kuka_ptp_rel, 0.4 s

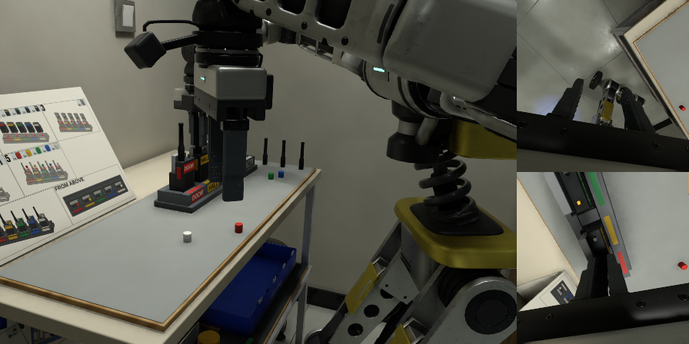R joints 116 45 -122 98 -74 75 163, 463 -236 954, 0 0 -100, -89 47 0, 14. L joints 101 77 -82 118 -78 105 62, 350 336 1039, 0 0 -100, 33 -94 0, 54. Torso joints 393. Base. Camera 312 781 1180, 0 -96 -28, -100 -2 4

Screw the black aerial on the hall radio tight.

R: PTP_REL {A1 0.10, A2 0.02, A3 0.04, A4 -0.07, A5 0.06, A6 0.21, A7 0.07}
R: GRIP(23.9)
L: PTP_REL {A1 0.01, A2 0.05, A3 0.00, A4 0.03, A5 0.01, A6 -0.01, A7 -0.02}
